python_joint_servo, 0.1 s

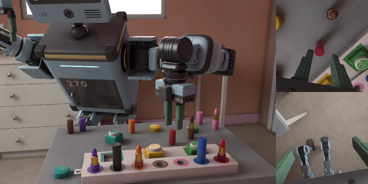R joints 163 34 -78 96 -57 115 -108, 455 -166 303, 0 0 -100, 0 -100 0, 110. L joints 130 72 -77 105 -87 102 -7, 503 422 68, 0 0 -100, 65 76 0, 32. Torso joints 187. Base. Camera 1234 485 346, -94 -22 -25, -22 98 -1
right.servo_j([2.844, 0.602, -1.363, 1.674, -0.993, 2.011, -1.886])
right.gripper.move(0.110)
left.servo_j([2.274, 1.261, -1.352, 1.833, -1.513, 1.784, -0.130])
left.gripper.move(0.032)
torso.move(0.187)
base.move(0.000, 0.000, 0.000)

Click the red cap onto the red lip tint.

left.servo_j([2.264, 1.271, -1.352, 1.852, -1.506, 1.775, -0.102])
